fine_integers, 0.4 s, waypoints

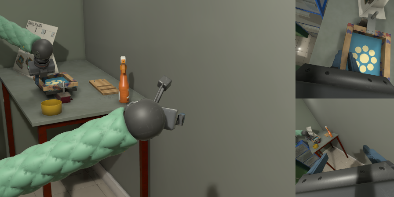R 817 -334 242, 34 90 -27, 91 -39 -13, 110. L 481 657 66, -13 54 -83, 97 26 2, 20. Base. Camera 584 -1394 639, 18 93 -31, 98 -19 -1
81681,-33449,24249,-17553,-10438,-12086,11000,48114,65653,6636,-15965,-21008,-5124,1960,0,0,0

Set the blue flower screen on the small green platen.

81687,-33456,24252,-17541,-10435,-12101,11000,48088,65666,6460,-16012,-21035,-4993,4260,2,-5,-2
